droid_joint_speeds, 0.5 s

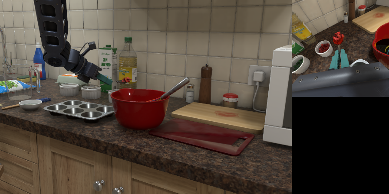R joints -26 35 43 114 -114 53 -54, 638 541 116, 79 31 -52, 37 -93 0, 6. Camera 518 -539 311, 24 94 -23, 97 -24 2

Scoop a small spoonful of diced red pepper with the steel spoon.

[0.11, -0.22, -0.02, 0.14, 0.35, 0.07, 0.01, 1.00]
